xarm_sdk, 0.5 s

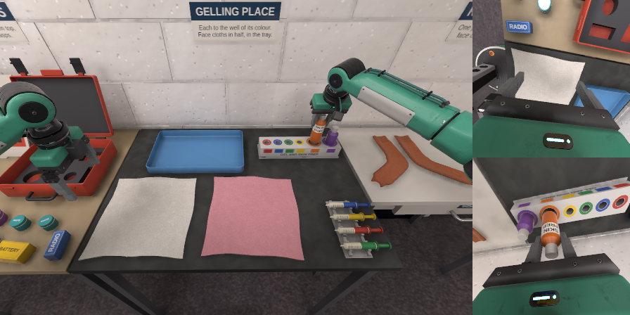R 774 -299 941, 30 0 -95, 0 100 -1, 37. L 495 394 966, 0 -1 -100, 100 1 0, 110. Base. Head 0 44. Camera 138 1 1385, 72 0 -70, 0 -100 0
right.set_servo_cartesian([774.3, -298.5, 940.7, -179.6, 17.7, -179.6])
right.set_gripper_position(286)
left.set_servo_cartesian([495.3, 393.7, 965.9, -179.9, 0.3, 90.7])
left.set_gripper_position(850)
base.move(0.0, 0.0, 0.0)
head.move(0.1, 44.1)

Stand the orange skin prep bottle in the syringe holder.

right.set_servo_cartesian([774.6, -297.7, 919.4, -179.6, 17.6, -179.6])
right.set_gripper_position(250)
left.set_servo_cartesian([495.2, 393.6, 966.0, -179.9, 0.3, 90.7])
head.move(0.1, 44.0)
